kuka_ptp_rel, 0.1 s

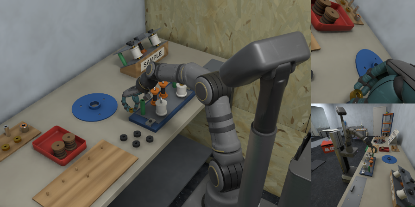R joints 35 23 14 92 28 39 -57, 550 -133 91, 0 0 -100, 97 26 0, 13, tips 13 26 105, 20 51 105, 5 52 105. Torso joints 479. Base. Camera -225 753 1012, 47 -64 -61, -81 -58 -2

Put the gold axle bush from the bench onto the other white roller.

PTP_REL {A1 1.70, A2 -1.57, A3 -1.33, A4 0.04, A5 0.19, A6 1.38, A7 0.55}
GRIP(0.0)
SET_thumb({thumb_x 0.5, thumb_y 1.0, thumb_z -0.6})
